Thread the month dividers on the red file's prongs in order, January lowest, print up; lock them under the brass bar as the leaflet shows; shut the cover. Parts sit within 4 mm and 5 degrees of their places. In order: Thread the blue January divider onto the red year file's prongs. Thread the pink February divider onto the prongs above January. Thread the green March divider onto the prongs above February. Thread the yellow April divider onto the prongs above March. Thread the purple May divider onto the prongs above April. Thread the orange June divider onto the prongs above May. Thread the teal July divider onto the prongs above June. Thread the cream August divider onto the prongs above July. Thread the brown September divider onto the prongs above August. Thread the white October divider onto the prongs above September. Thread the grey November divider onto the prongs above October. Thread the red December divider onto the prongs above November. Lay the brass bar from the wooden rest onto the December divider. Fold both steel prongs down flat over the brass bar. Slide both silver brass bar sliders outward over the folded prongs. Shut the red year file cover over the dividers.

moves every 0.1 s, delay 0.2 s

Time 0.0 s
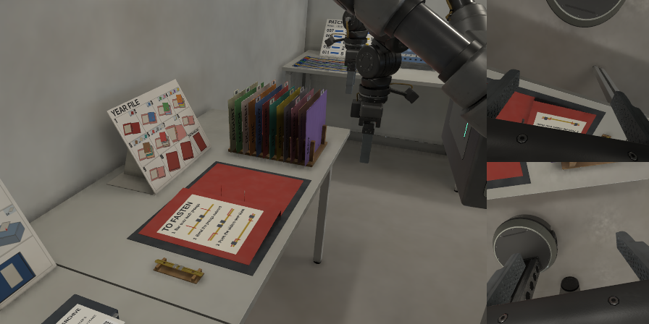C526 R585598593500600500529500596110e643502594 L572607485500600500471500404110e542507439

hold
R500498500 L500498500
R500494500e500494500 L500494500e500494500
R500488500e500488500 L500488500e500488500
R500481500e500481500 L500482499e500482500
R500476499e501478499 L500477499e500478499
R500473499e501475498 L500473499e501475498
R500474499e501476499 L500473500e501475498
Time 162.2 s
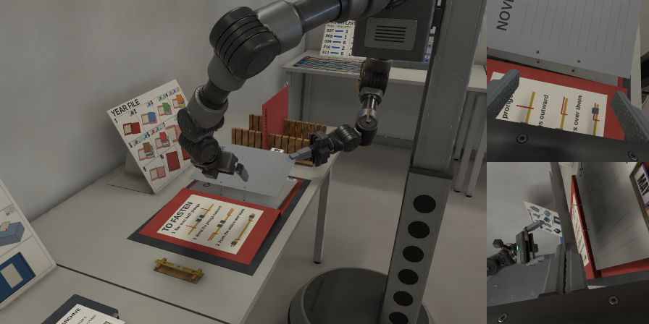C526 R537650566410518460510597522000e619605642 L487641518528571565592500461110e498537449

R500509500
R500511500
R500512500
R500512500
R500511500
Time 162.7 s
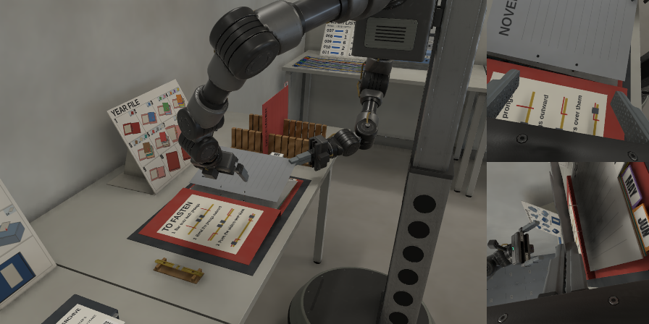C526 R537654566410518460510597522000e620606640 L487640518528571565592500461110e498537449

R500511500
R500510500
R500506500
hold
hold
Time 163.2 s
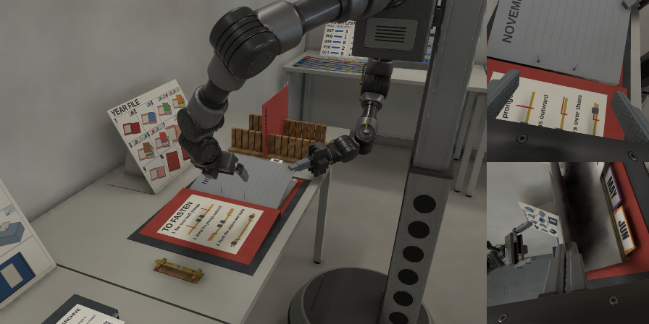C526 R537660566410518460509597522000e620607636 L487641518528571565592500461110e498537449

R500500501500500500532
hold
hold
hold
hold
hold
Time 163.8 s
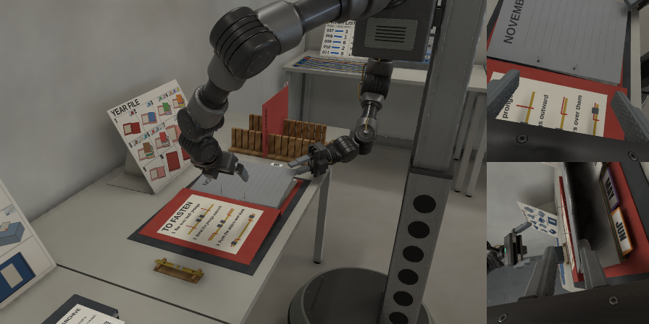C526 R537660566410518460510597522033e620607635 L487640518528571565592500461110e498537449

R500501499502500500500
R499503498507500497500
R499506498514500494500
R500507500518500492500e493498507
R501508502518500492500e493498506
R502507505518500492500e494498505
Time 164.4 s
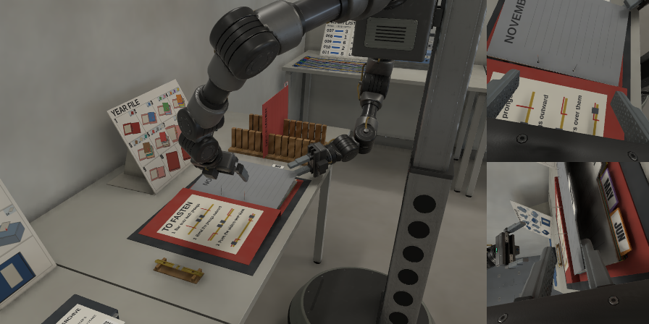C526 R536661565411525462513594531032e619606636 L487640518528571565592500461110e498537449

R503506506518500492500e496499503
R503504507517500492500
R503503507516500493500
R503504507515500493500
R503505505515500493500
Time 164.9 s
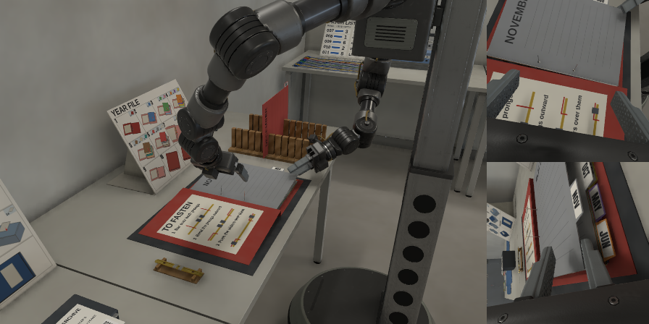C526 R537664567415544472523580555032e616606638 L487640518528571565592500461110e498537449

R502505505516501493500
R502504505516501493500e494502488
R501502504511500495500
hold
hold
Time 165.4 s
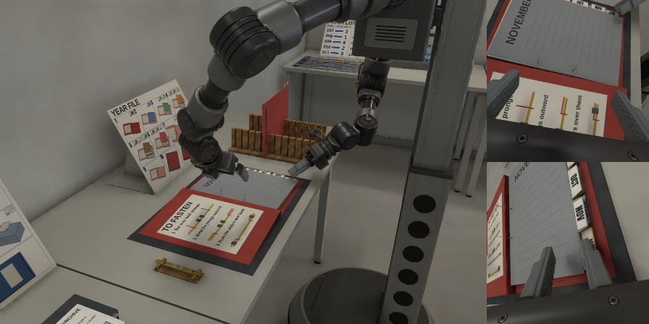C526 R539667570422561488532557576032e615606634 L487640518528571565592500461110e498537449

R501500500
hold
R498495499
R492485499
R481483497
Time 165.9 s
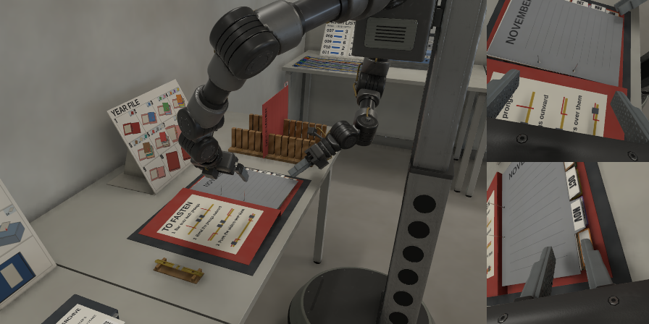C526 R539667571423563490533553578032e614606634 L487640518528571565592500461110e498537449

R468490495
R458498492e471497488
R454501492e468495486
R454501491e469494485
R456501492e471494484
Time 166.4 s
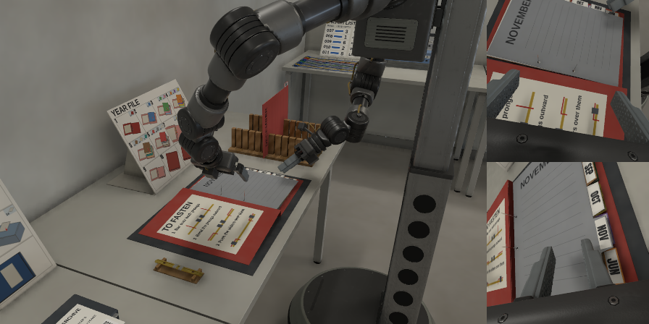C526 R528662569423563490533553578032e607606632 L487640518528571565592500461110e498537449

R456501492500500500500e471494483
R456501492e471492481
R464504493e477493482
R478508496e485494486
R493510499
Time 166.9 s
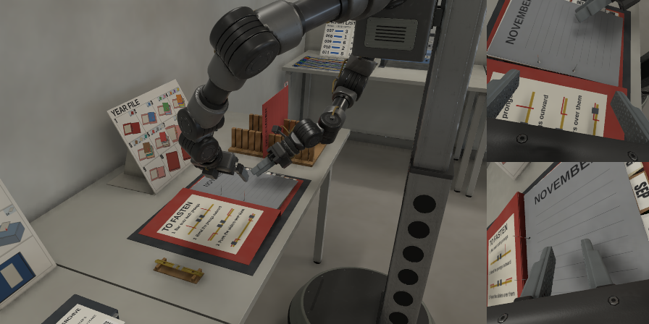C526 R505663564422563491533553578032e593603623 L487641518528571565592500461110e498537449

R499505500
hold
hold
hold
R500501500
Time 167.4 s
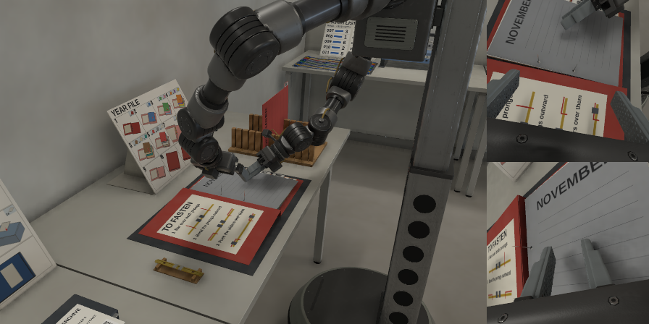C526 R500666563423563491533553578032e589601619 L487640518528571565592500461110e498537449

hold
hold
R501501500
hold
R500501500
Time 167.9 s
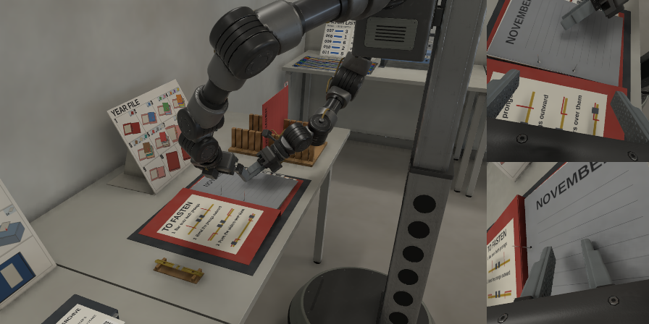C526 R500666563423563490533553578032e589601619 L487641518528571565592500461110e498537449

R500501500
hold
R500501500
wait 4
R499501501
R498501501
R497500502
hold
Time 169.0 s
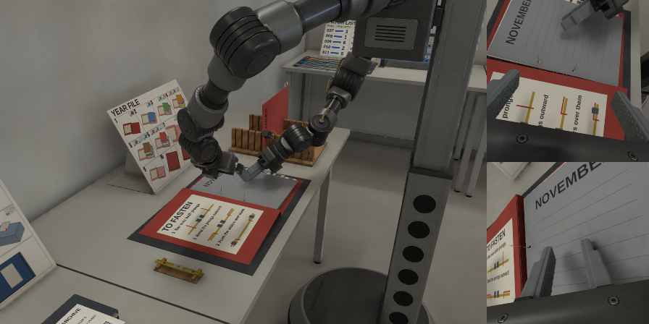C526 R500667563423563491533553578032e589601618 L487640518528571565592500461110e498537449

hold
hold
hold
R505492500
R511485501
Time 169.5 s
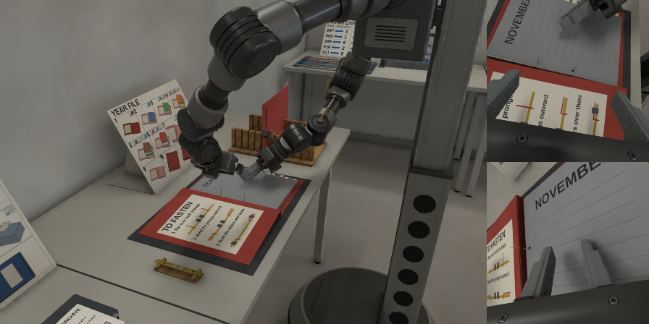C526 R499667563423563490533553578032e589601618 L487641518528571565592500461110e498537449

R526487503
R538495507
R547501509e529508519
R548501509e528507518
R548502508e529506516
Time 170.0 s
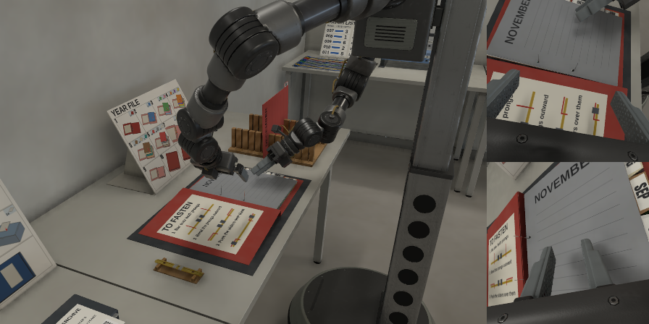C526 R510663565423563490533553578032e595603624 L487641518528571565592500461110e498537449

R548502508e530505514
R548501509e531504513
R545501508e529503511
R529501505
R512501502
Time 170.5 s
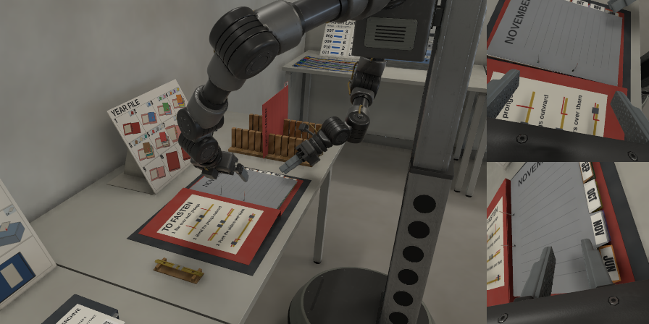C526 R533663570423563490533553578032e609606633 L487641518528571565592500461110e498537449

hold
hold
hold
R497479495500493503482
R493459489500485505500e487493526
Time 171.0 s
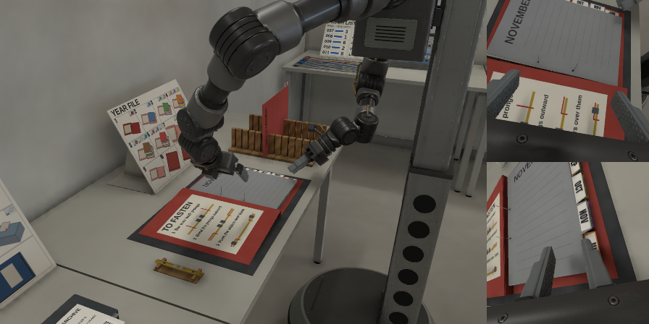C526 R538663571423563490533553578032e614606635 L487641518528571565592500461110e498537449

R491445487500481507500e480490533
R491444487501480507500e477488533
R493445489502480507500e477487532
R494444492502480507500e475484534
R496446499503481507500e474480538
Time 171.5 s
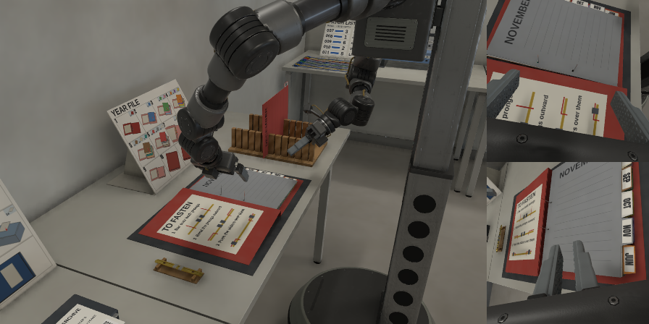C526 R536645566422557473511554583014e608603645 L487640518528571565592500461110e498537449

R497448505503481508500e473474543
R498453515505481508500e473466550
R499459524506481508500e475458556
R501465534507482508500e479448562
R503471542507482508500e485438565
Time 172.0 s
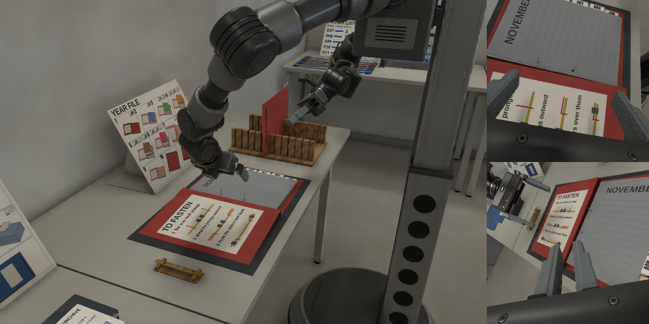C526 R534617568428549450474547584014e595592664 L487640518528571565592500461110e498537449

R504478549508483507500e494433563
R504485555508483506500e505431558
R504492558508485505500e514434551
R505498559508486503500
R505502559508487502500
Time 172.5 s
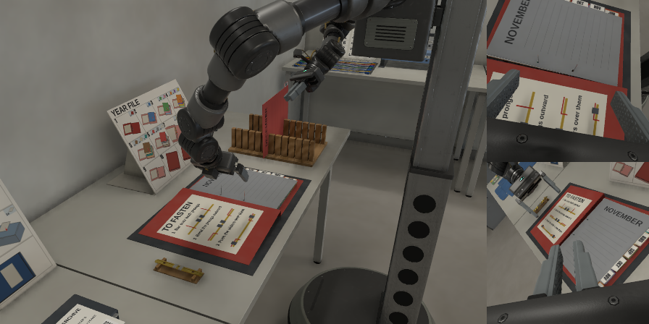C526 R535605590438548437445531577014e590564694 L487641518528571565592500461110e498537449

R504504559508487501500
R504506560508488501500
R505507559508489500500
R506507560508489500500e522469512
R506506560508489500500e518472509
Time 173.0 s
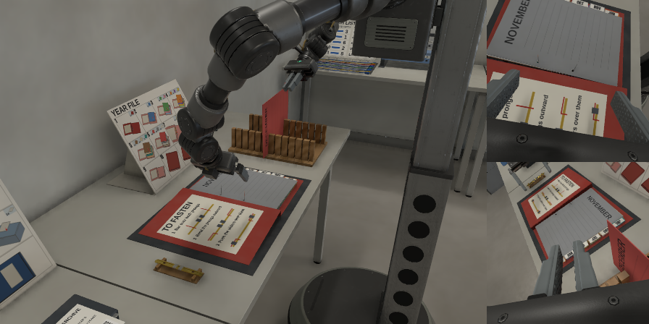C526 R536606618450554432428519567014e602539710 L487640518528571565592500461110e498537449

R506505560508489500500e515475507
R506504559508490499500e513480505
R507503560508491499500e510480504
R508503559508491499500
R509503560508490499500
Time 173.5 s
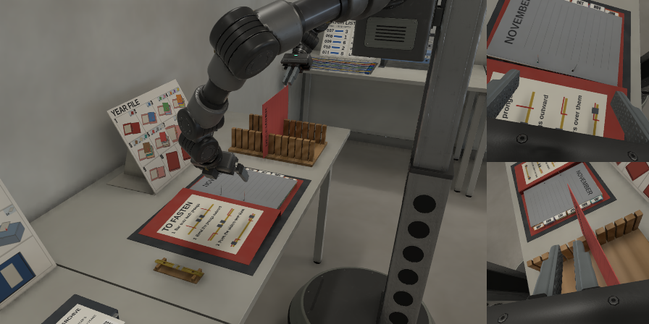C526 R539609648463563432417510555014e611526715 L487640518528571565592500461110e498537449

R509502559508490499500
R510503559508491498500
R510503556507492498500
R506502537505495499500
hold
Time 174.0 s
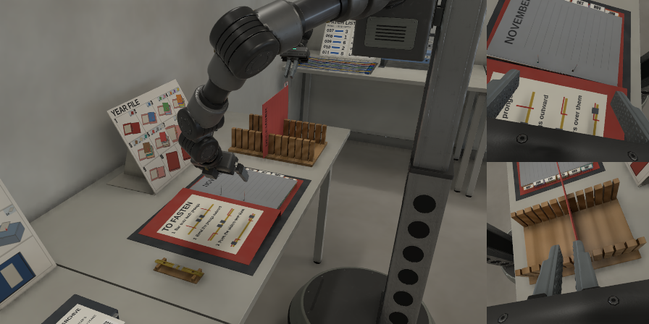C526 R543610677474572436410505543014e613519716 L487640518528571565592500461110e498537449

R500501501501499500500
hold
hold
R497518494
R494535487
